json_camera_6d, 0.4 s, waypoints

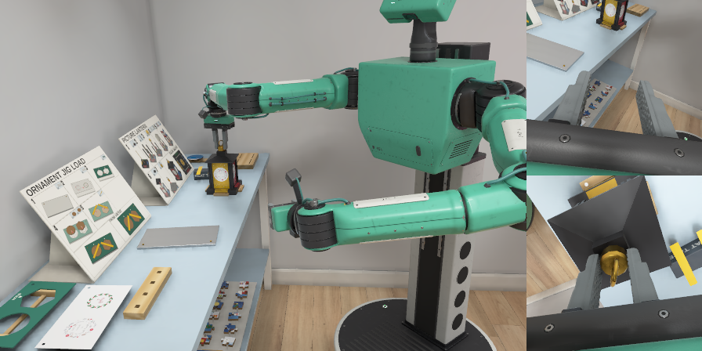R -165 -117 1730, 5 94 33, -93 -8 37, 26. L 46 72 1017, -26 -11 96, 96 -14 25, 47. Base. Camera 637, -5 -94 -33
{"right": {"position": [-0.165, -0.117, 1.730], "rotation": [-0.372, 0.326, -0.869, -0.927, -0.078, 0.367], "gripper": 0.026}, "left": {"position": [0.046, 0.072, 1.017], "rotation": [-0.110, -0.983, -0.146, 0.958, -0.143, 0.247], "gripper": 0.047}, "base": [0.000, 0.000, 0.000]}

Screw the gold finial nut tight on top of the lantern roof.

{"right": {"position": [-0.165, -0.116, 1.730], "rotation": [-0.924, 0.168, -0.345, -0.381, -0.293, 0.877], "gripper": 0.000}, "left": {"position": [0.046, 0.072, 1.017], "rotation": [-0.109, -0.983, -0.146, 0.958, -0.143, 0.247], "gripper": 0.047}, "base": [0.000, 0.000, 0.000]}
